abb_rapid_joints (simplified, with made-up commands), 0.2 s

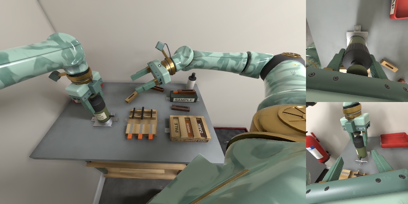R joints 79 79 -74 116 -43 44 -83, 479 -207 181, 29 91 -31, 95 -30 -1, 73. L joints 112 -2 -102 65 137 -101 134, 540 -47 112, 0 0 -100, 62 -78 0, 59. Torso joints 264. Base. Head -37 47. Camera 161 -48 448, 55 -41 -73, -60 -80 0
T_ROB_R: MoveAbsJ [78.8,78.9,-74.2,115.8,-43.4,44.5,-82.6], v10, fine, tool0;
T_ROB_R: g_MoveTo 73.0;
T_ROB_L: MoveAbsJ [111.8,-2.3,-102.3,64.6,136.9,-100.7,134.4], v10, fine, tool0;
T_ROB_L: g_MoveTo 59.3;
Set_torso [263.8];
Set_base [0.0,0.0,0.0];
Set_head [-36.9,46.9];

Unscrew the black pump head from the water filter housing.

T_ROB_R: MoveAbsJ [78.9,78.8,-74.2,115.8,-43.5,44.4,-82.4], v10, fine, tool0;
T_ROB_L: MoveAbsJ [112.8,-2.6,-104.3,64.4,138.5,-99.5,142.8], v40, fine, tool0;
T_ROB_L: g_MoveTo 49.3;
Set_base [-0.1,0.1,0.0];
